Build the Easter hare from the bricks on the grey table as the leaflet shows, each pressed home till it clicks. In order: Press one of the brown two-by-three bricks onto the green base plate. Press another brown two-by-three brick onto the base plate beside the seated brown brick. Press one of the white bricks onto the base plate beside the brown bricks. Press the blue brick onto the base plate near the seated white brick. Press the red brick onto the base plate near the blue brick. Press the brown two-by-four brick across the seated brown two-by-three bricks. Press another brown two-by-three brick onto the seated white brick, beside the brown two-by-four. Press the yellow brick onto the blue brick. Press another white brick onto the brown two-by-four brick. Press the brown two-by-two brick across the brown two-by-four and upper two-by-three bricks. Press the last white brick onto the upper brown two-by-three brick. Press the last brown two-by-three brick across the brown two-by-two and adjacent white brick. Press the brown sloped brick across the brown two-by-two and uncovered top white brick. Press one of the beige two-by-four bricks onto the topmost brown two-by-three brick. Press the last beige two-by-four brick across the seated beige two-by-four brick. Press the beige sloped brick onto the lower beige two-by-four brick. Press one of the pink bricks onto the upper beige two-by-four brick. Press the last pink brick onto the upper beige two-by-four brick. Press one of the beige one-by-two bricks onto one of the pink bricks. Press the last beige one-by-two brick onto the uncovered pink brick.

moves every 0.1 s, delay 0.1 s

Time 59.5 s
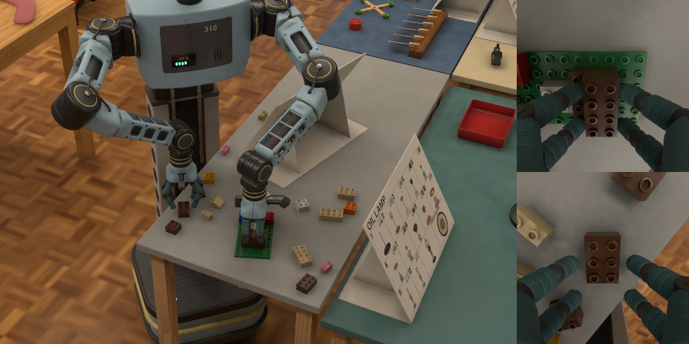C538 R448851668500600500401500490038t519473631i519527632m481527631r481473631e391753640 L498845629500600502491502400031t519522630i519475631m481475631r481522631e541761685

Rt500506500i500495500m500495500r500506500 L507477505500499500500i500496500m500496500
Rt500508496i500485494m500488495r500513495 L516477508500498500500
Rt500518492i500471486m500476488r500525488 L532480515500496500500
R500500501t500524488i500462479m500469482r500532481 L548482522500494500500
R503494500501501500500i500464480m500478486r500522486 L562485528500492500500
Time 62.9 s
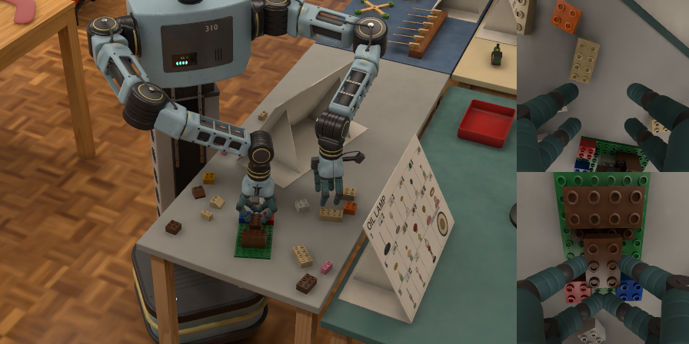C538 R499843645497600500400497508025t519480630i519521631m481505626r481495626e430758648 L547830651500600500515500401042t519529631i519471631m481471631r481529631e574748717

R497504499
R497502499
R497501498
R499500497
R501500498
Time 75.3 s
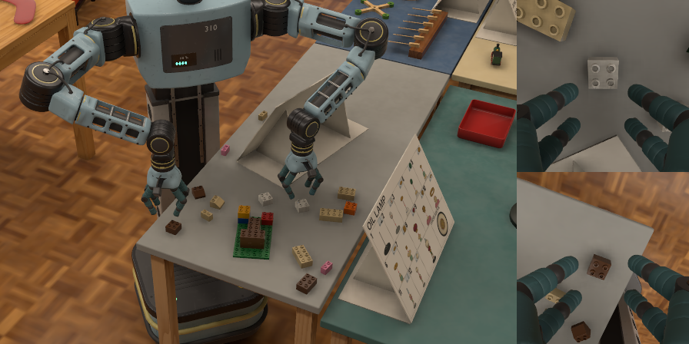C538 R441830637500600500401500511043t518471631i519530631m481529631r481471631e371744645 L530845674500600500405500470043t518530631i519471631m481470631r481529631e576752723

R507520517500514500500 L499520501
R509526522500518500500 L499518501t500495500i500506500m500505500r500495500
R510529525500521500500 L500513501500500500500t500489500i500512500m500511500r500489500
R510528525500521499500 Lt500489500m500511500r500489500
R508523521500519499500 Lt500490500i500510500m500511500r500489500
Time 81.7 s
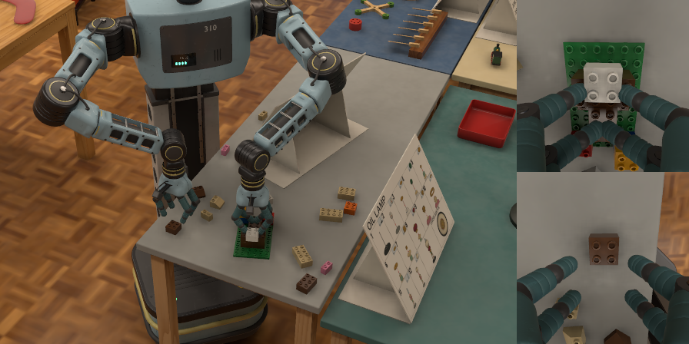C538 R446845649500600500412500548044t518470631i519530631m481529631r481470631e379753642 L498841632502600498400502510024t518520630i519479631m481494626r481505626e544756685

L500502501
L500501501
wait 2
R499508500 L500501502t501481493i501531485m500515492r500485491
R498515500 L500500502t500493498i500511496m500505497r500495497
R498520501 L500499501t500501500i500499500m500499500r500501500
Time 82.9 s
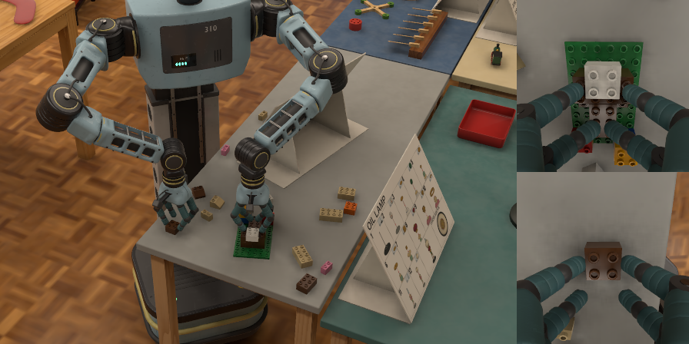C538 R445852649500600500412500548028t518479631i519523631m481521631r481479631e381756642 L498838632502600498400502510037t518527630i519474631m481488627r481512627e545755686

Rt500514493i500476489m500481491r500519491 L520482531m500490502r500510502
R500500501t500522489i500464480m500472483r500528483 L529487544501499501500i500501500
R503494501t500523489 L537492557m500497501r500503501
R508487500500498500500t501526489i500462480m500481489r500519489 L542495565
R519481498500495500500 L545497570502499500500
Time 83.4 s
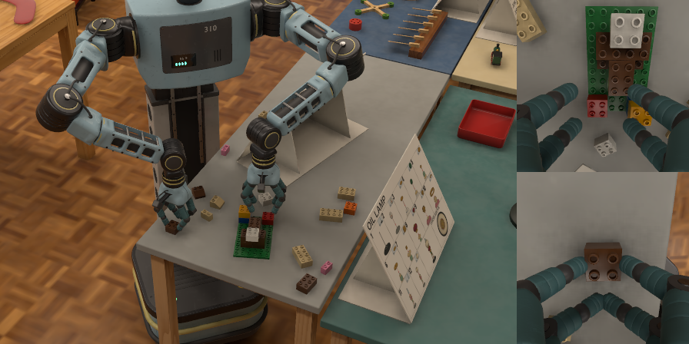C538 R445852649500600500412500548025t518480630i519521631m481505625r481495625e381756642 L506831645501600497400501509043t518530631i519470631m481472631r481528631e558749695

R532478495500492501500t500525489i500462479 L545497572r500501500
R548476492500489501500 L544498571502499500500e538494570
R560475490500487501500 L542498568502499501500e530495573
R568474489500486501500 L537498560
R571475489500485501500 L531499551502499500500
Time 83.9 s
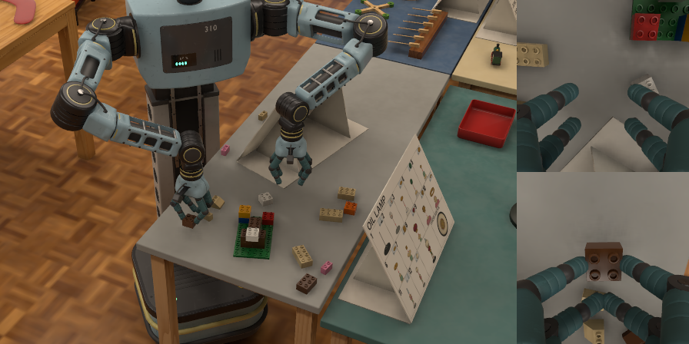C538 R459843646499600500407499538025t518481630i519522631m481505625r481495626e392754640 L524830673501600498400501508043t518530631i519471631m481471631r481530631e576746722

R571476489500485500500 L522499538502499500500
R568478489500485500500 L515499527
R561483490500486500500 L508499515
R552489492499488500500
R537500494499491500500
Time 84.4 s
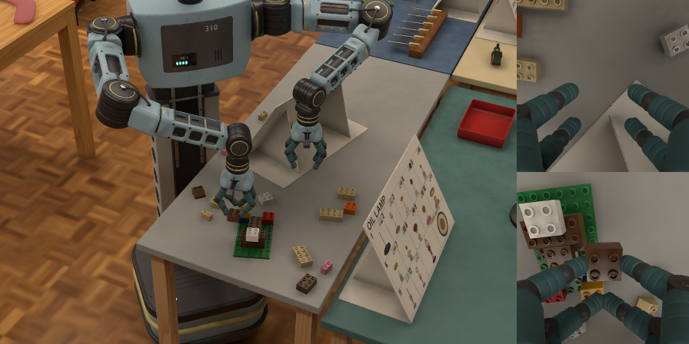C538 R488834641496600501402496517025t518481630i519522631m481505625r481495626e418753642 L534830688500600499400500507043t518530631i519471631m481471631r481530631e580747743

R524510496
R511516498
R504517499499499499500
R500512500
R499506500 L499500501
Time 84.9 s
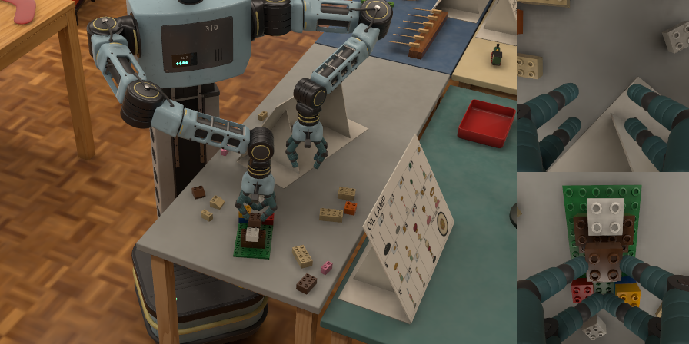C538 R499837639496600501401496510025t518481630i519522631m481505625r481495626e429757647 L534830689500600500400500507043t518530631i519471631m481471631r481530631e580747743

hold
hold
hold
Rt501524490r500519488
hold
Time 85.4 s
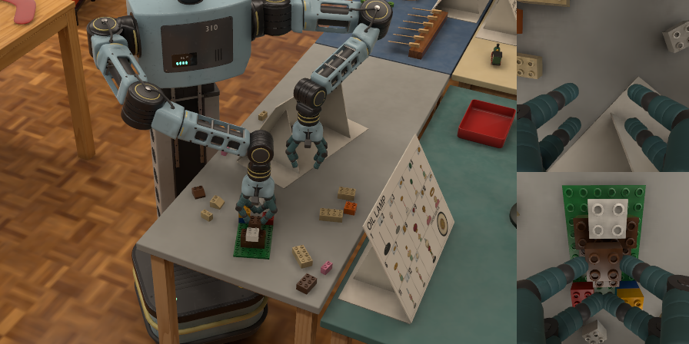C538 R499839639496600500400496509025t518481630i519521631m481505625r481495626e429758647 L534830689500600500400500507043t518530631i519471631m481471631r481530631e580747744

L498499500
hold
R498499500
hold
hold
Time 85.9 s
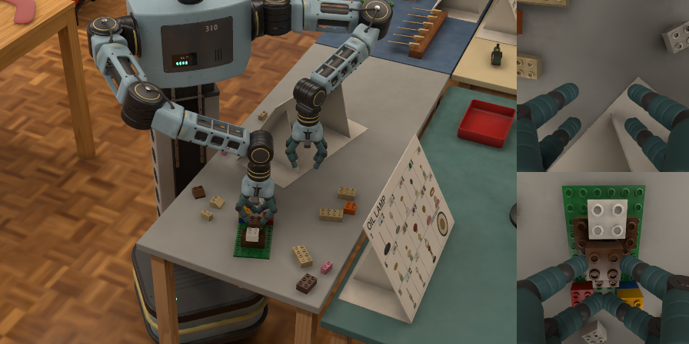C538 R499839639496600500400496509025t519481630i519521631m481505625r481495626e429758647 L534830689500600500400500507043t518530631i519471631m481471631r481530631e580747743

hold
R497501500501499499500
R495502498502498498500
R495503499t499524490i501461478
R496503500501498499500
R497502500
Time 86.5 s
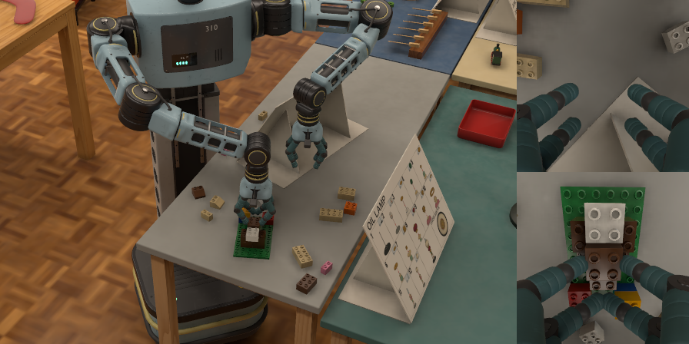C538 R498839638498600502400498507025t519480630i519521631m481505625r481495626e428758646 L534830689500600500400500507043t518530631i519471631m481471631r481530631e580747743

R497501498
R499500498
R501500499
R501500501
R500500503
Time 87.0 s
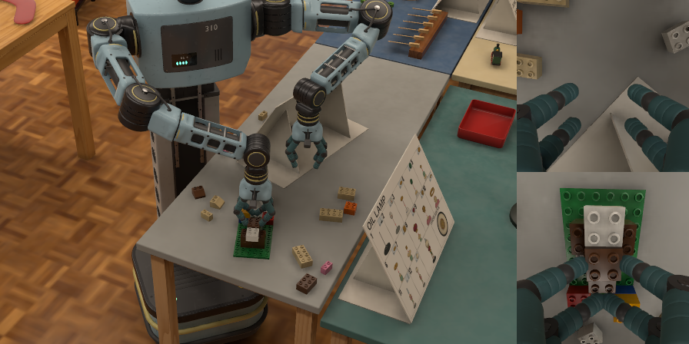C538 R498840638498600502400498507025t518481630i519521631m481505625r481495626e428759646 L534830689500600500400500507043t518530631i519471631m481471631r481530631e580747743

R498503502
R498507501
R498510500
R498512500
R498511500
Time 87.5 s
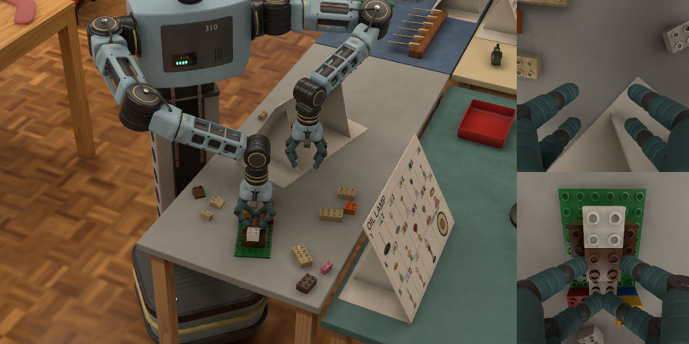C538 R498841638498600501400498507025t518481630i519521631m481505625r481495626e428759647 L534830689500600500400500507043t518530631i519471631m481471631r481530631e580747743

R498509500
R498505500t501525489i500462479
R498501500
R498500500
hold
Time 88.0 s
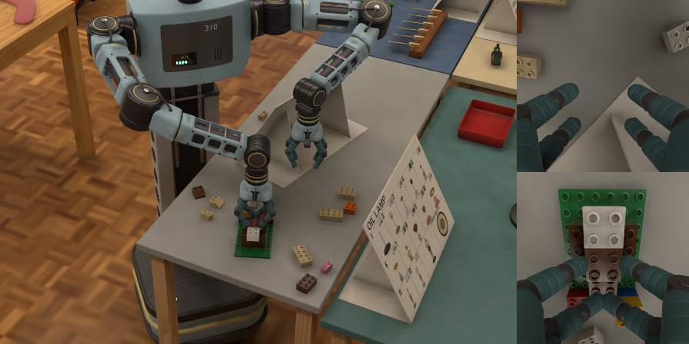C538 R498841638498600501400498506025t519480630i519521631m481505625r481495626e428759647 L534830689500600500400500507043t518530631i519471631m481471631r481530631e580747743

hold
hold
R498500500t500513496i500479493m500490495r500510495 L499491498500499500500i500499500m500499500
R498499500t499500500i500501500m500499500r500499500 L501481494500497500500
R498498500t500498500i500502500m500502500r500498500 L503466487500496500500
R498496500t500500499i500500499m500500499r500500499 L505453482500494499500
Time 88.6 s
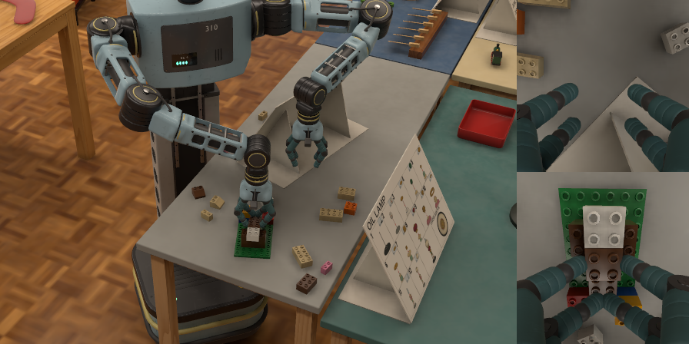C538 R498841638498600501400498506027t519480630i519522631m481506626r481494626e428759647 L534828688500600500400500506043t518530631i519470631m481470631r481530631e580747744

R498490500t500498500i500501500m500502500r500499500 L506439477500493499500
R497482501500501500500t500497500i500503500m500504500r500497500 L507429474500493500500
R491479501500503500500t500490501i500509500m500516504r500484504 L507425473500493500500
R481480502500507500500t500493501i500506500m500518504r500482504 L507426473500493500500e497475484
R464486500500514500500i500503500m500516504r500483504 L506434476500493500500
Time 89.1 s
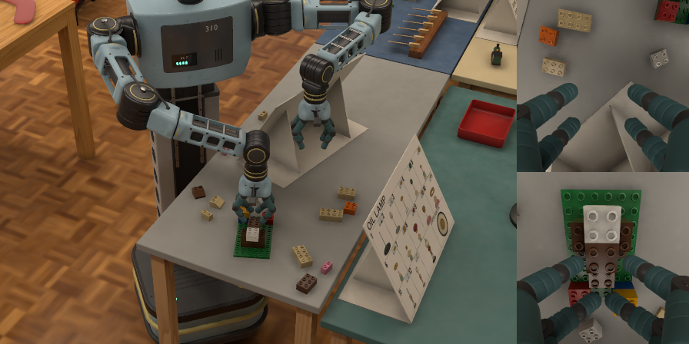C538 R497836638498600502400498508036t519474630i519527631m481512627r481488627e426757645 L537804679500600500400500496043t518530631i519470631m481470631r481530631e580741742

R447492501500522500500m500510502e451486484 L505443479501493500500
R432497500500529500500m500506501r500494501e438486485 L503457485501494500500
R422501501500532500500 L502469489
R417504502500534500500r500498500 L500483495500497499500
R416505502500534501500 L500492498
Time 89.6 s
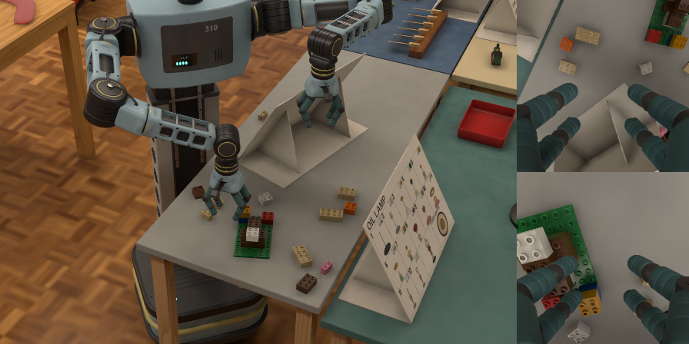C538 R477833638499600501407499537044t519470631i519530631m481528631r481471631e405751639 L540782670499600500401499488043t518530631i519470631m481470631r481530631e578733736

R418505502500535501500m500501500 L499497500
R421505502500535501500
R430504502500534500500
R441504502500532500500e449496521
R456503502500526500500e463497518
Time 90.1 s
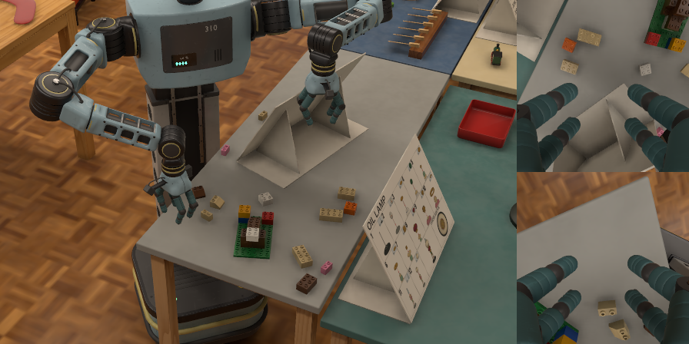C538 R444835638500600500436500577044t519470631i519530631m481529631r481470631e374749644 L540780670500600500401500486043t518530631i519470631m481470631r481530631e578733736

R469503501500520501500
R482502501500512501500
hold
hold
hold
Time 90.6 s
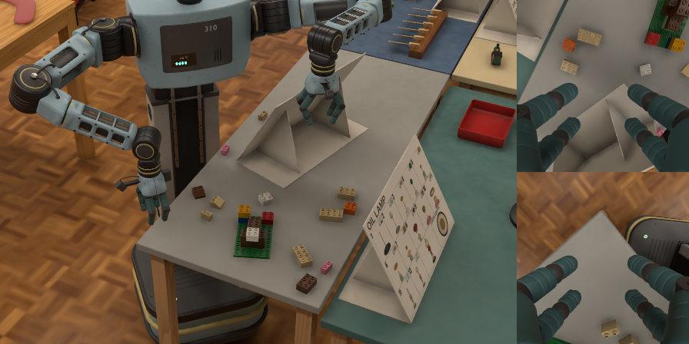C538 R432836639501600500458500591044t519470631i519530631m481530631r481470631e363748649 L540780670500600500401500486043t518530631i519470631m481470631r481530631e578732736

hold
B500499502
B499498507
B497496515
B495494524
B494491532
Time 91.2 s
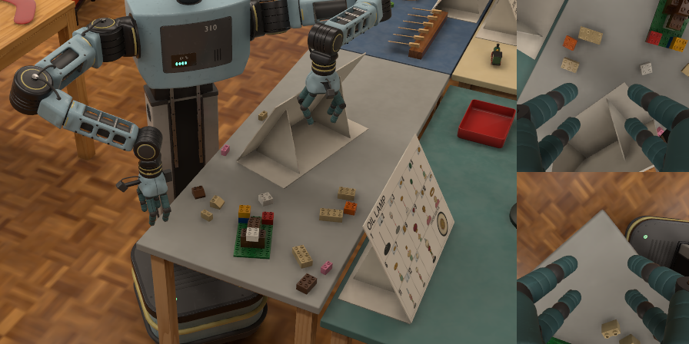C538 R433836638500600500457500590044t519470631i519530631m481530631r481470631e364748648 L541780671500600500401500484043t518530631i519470631m481470631r481530631e577732738

B492489539
B491487547
B490485554
B489483560
B488482566
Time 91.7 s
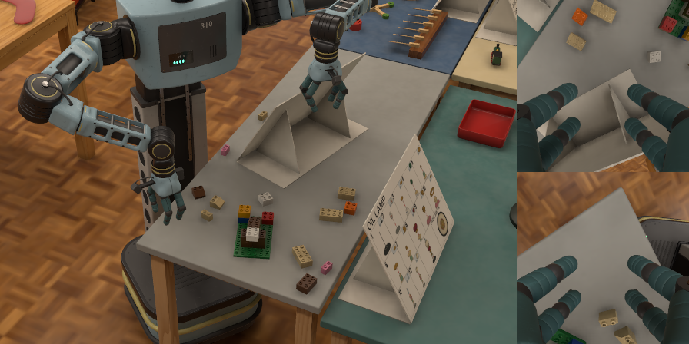C538 R442836639500600500444500583044t519470631i519530631m481530631r481470631e372748638 L543780688500600500405500469043t518530631i519470631m481470631r481530631e569732760

B487480571
B486479576
B486477579
B486477582
B485476584
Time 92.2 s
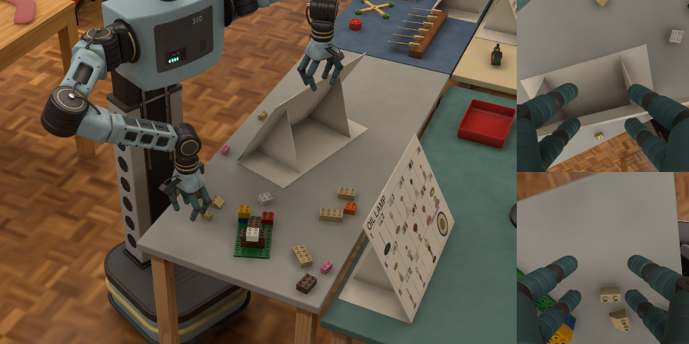C538 R457836643500600500424500565044t519470631i519530631m481530631r481470631e390748623 L542780717500600500416500446043t518530631i519470631m481470631r481530631e548732792

B485476586
B485475587
B485476586
B484476585
B485477583
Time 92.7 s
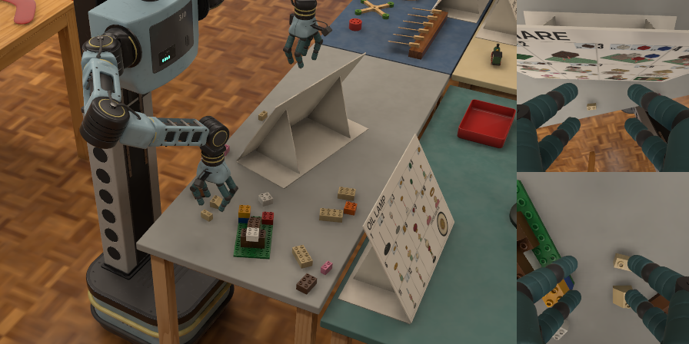C538 R472836652500600500408500539044t519470631i519530631m481530631r481470631e415748613 L531780749500600500437500422043t518530631i519470631m481470631r481530631e514732823

B486477580
B486478577
B487479573
B488481568
B489483561
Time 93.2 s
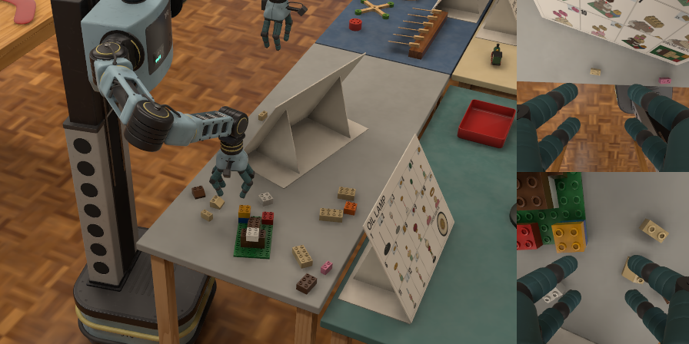C538 R484836664500600500401500511044t519470631i519530631m481530631r481470631e440748611 L512780774500600500462500408043t518530631i519470631m481470631r481530631e475732840

B489485555
B491486549
B492488542
B494491534
B495493526
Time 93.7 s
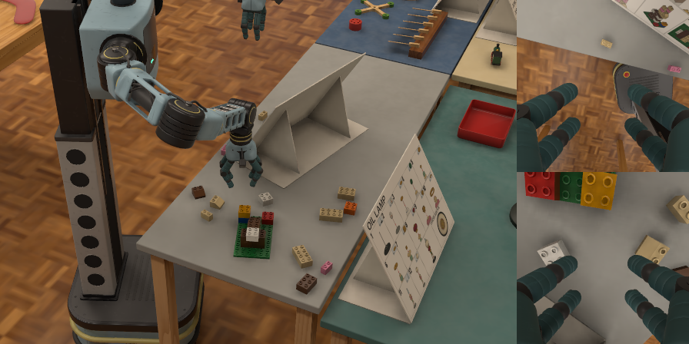C538 R489836675500600500400500491044t519470631i519530631m481530631r481470631e456748613 L496780787500600500480500402043t518530631i519470631m481470631r481530631e446732845

B496495519
B498497510
hold
B500500501
B499500503
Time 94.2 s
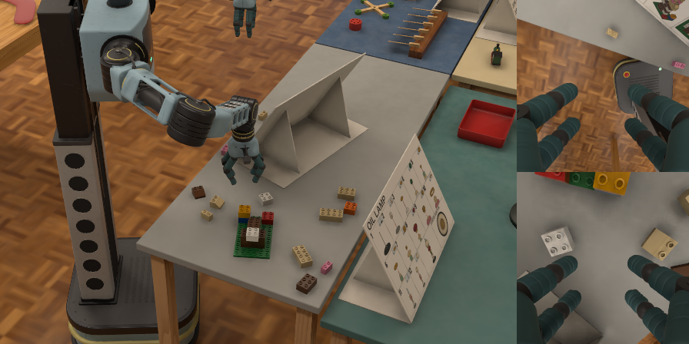C538 R490836678500600500401500485044t519470631i519530631m481530631r481470631e461748615 L490780791500600500486500401043t518530631i519470631m481470631r481530631e437732845

B499499505
B499498507
B498497509
B498497510
B498497511
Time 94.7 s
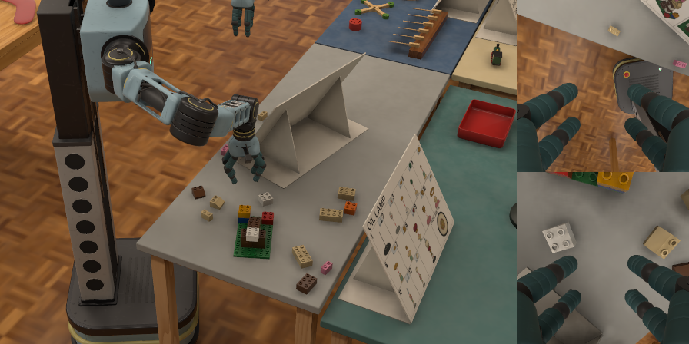C538 R491836679500600500401500483044t519470631i519530631m481530631r481470631e463748615 L488780792500600500488500401043t518530631i519470631m481470631r481530631e434732846

B498497513
B497496514
B497496515
B497495516
B497495517
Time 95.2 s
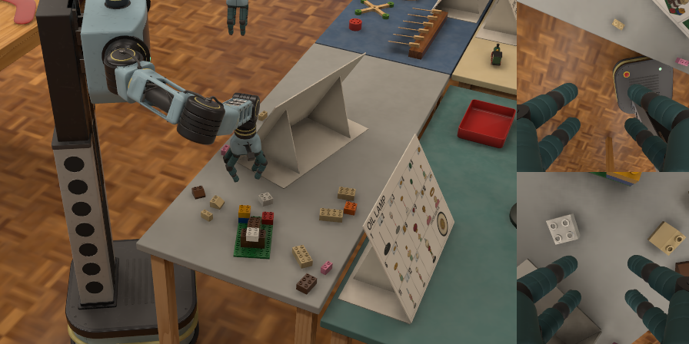C538 R492836682500600500402500479044t519470631i519530631m481530631r481470631e467748617 L484780795500600500493500400043t518530631i519470631m481470631r481530631e427732845

B496495517
B496496518
B496495518
B497495518
B497495518
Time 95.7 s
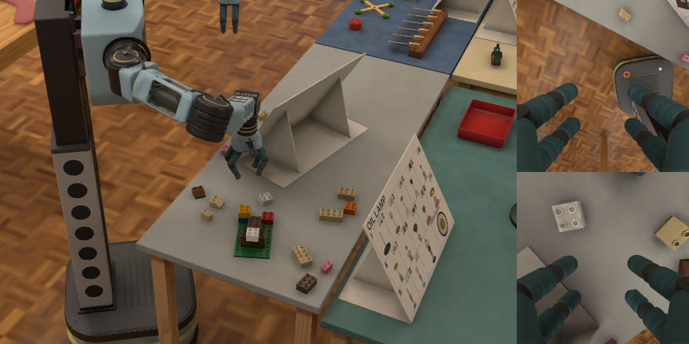C538 R492836685500600500404500472044t519470631i519530631m481530631r481470631e472748619 L477780797500600500499500400043t518530631i519470631m481470631r481530631e418732845

B497495518
B496495518
B496496517
B497496516
B497496515
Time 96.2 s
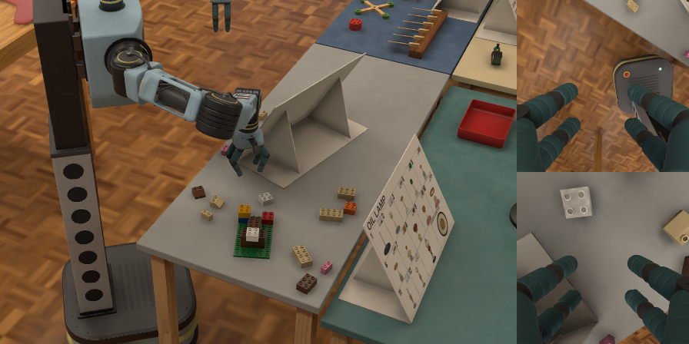C538 R493836689500600500406500466044t519470631i519530631m481530631r481470631e477748622 L471780800500600500506500400043t518530631i519470631m481470631r481530631e408732843

B497496514
B498496513
B498497512
B498497510
B498498508
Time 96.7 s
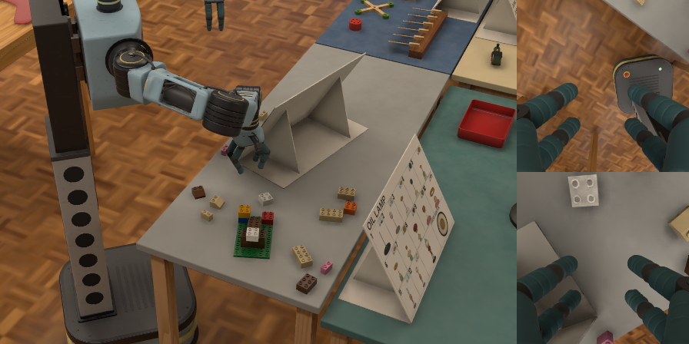C538 R494836692500600500408500461044t519470631i519530631m481530631r481470631e481748624 L466780801500600500511500401043t518530631i519470631m481470631r481530631e401732842

B499498507
B499499506
hold
B499499502
hold
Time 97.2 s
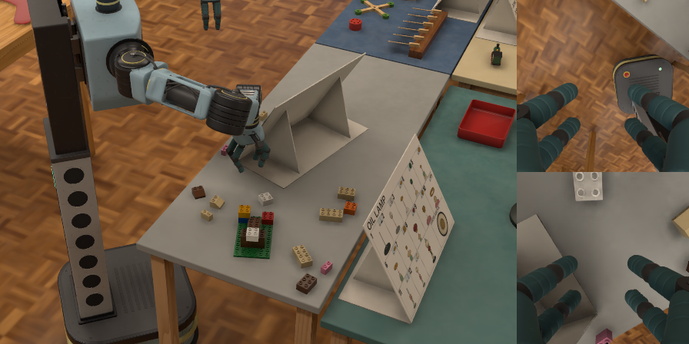C538 R494836693500600500409500459044t519470631i519530631m481530631r481470631e482748625 L463780802500600500513500401043t518530631i519470631m481470631r481530631e398732841

B500499502
B500500503
B499499505
B499498506
B499498507
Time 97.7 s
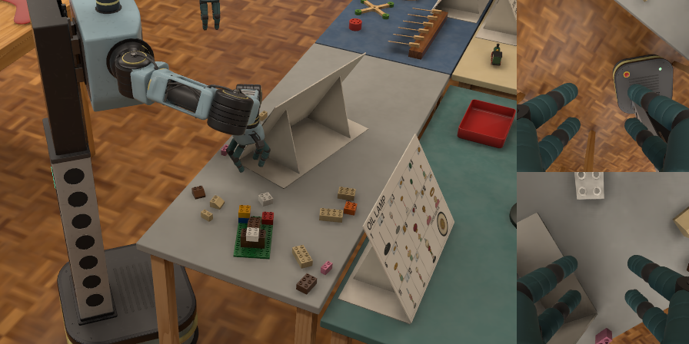C538 R494836694500600500409500458044t519470631i519530631m481530631r481470631e483748625 L462780803500600500514500401043t518530631i519470631m481470631r481530631e396732840

B498498508
B498498508
B498498508
B499498508
B499498508
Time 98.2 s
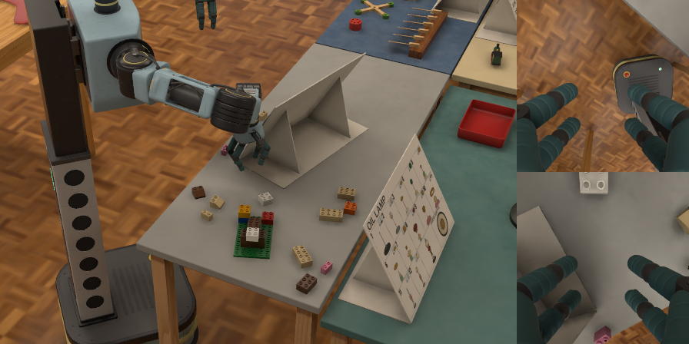C538 R494836696500600500410500456044t519470631i519530631m481530631r481470631e485748627 L459780803500600500517500401043t518530631i519470631m481470631r481530631e392732839

B499498507
B498498506
B499499504
B499499503
hold
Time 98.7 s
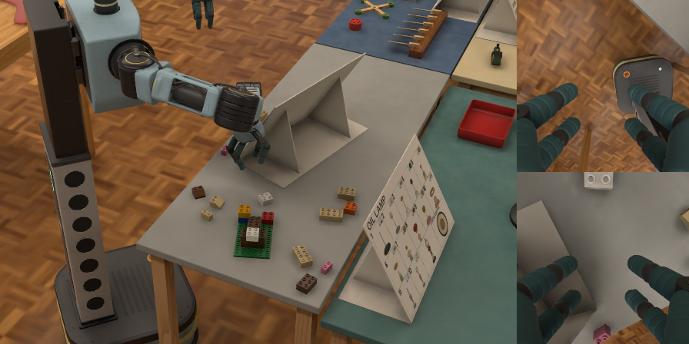C538 R494836697500600500411500454044t519470631i519530631m481530631r481470631e487748628 L457780804500600500519500402043t518530631i519470631m481470631r481530631e389732838

Rr500499500
hold
hold
R503502494
R507506487500501500500
R514512475
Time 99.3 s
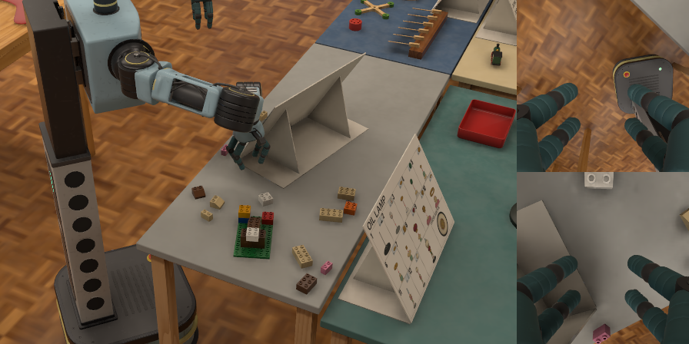C538 R494836697500600500411500454044t519470631i519530631m481530631r481470631e487748628 L457780804500600500519500402043t518530631i519470631m481470631r481530631e389732838

R519516467500502500500
R521517463
R521516464500502500500
R517513472
R512509479
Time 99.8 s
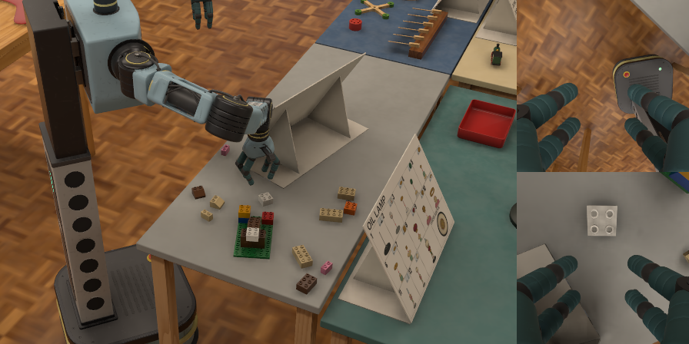C538 R501842685500600500410500455044t519470631i519530631m481530631r481470631e482750620 L457780804500600500519500402043t518530631i519470631m481470631r481530631e389732838

R506505488499501499500
hold
hold
hold
R499500500
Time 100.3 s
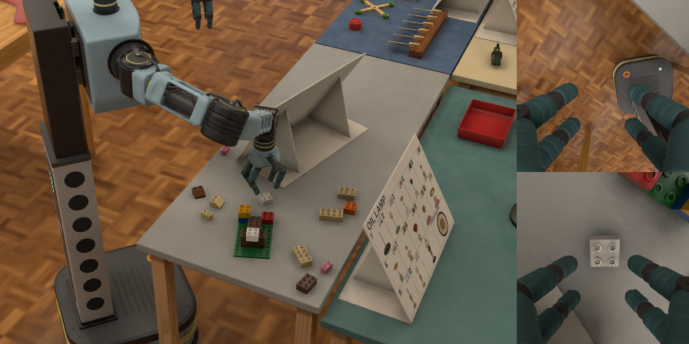C538 R505845679500600500410500457044t519470631i519530631m481530631r481470631e480751618 L457780804500600500519500402043t518530631i519470631m481470631r481530631e389732838

hold
hold
hold
R499500501
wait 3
R499499500
hold
hold
R498508500
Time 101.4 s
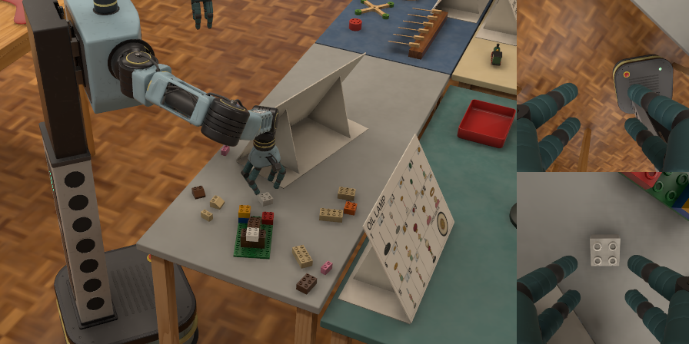C538 R505845680500600500410500457044t519470631i519530631m481530631r481470631e480751619 L457780804500600500519500402043t518530631i519470631m481470631r481530631e389732838

R497515499
R497520499
R498518499501500500500t500506500i500494500m500495500r500506500e505503507
R499513499t500512500i500488500m500489500r500512500e504502506
R499507500t500512500i500488500m500489500
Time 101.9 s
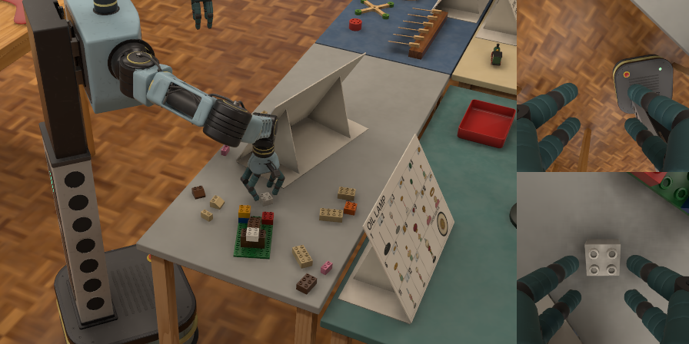C538 R504851679500600500410500457038t519473631i519527631m481527631r481472631e481752620 L457780804500600500519500402043t518530631i519470631m481470631r481530631e389732838

Ri500489500m500489500r500511500
Rt500505498i500490497m500493498r500508498
Rt500514493i500476489m500481491r500519491
R499500499t500523489i500464480m500472483r500529483
R499493497500502500500t500524489i500464480
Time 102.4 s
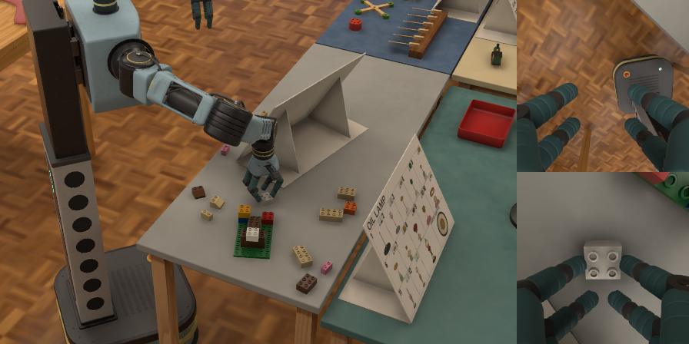C538 R504852680500600500410500457026t519479630i519521631m481508627r481492627e482753621 L456780804500600500519500402043t518530631i519470631m481470631r481530631e389732838

R498484492500504500500t500526489i500462479m500481489r500519489
R496475479500511501500
R494469465500518502500
R491466449500524502500
R490464441500526502500
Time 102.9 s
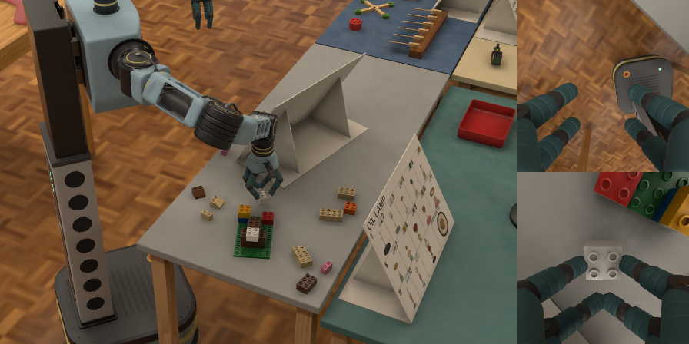C538 R503844672499600500405499469025t519480630i519521631m481505625r481495626e477750614 L457780804500600500519500402043t518530631i519470631m481470631r481530631e389732838

R490468440499527502500
R490475446499526502500
R493489458499520502500
R495502471499513502500
R497512484499507501500
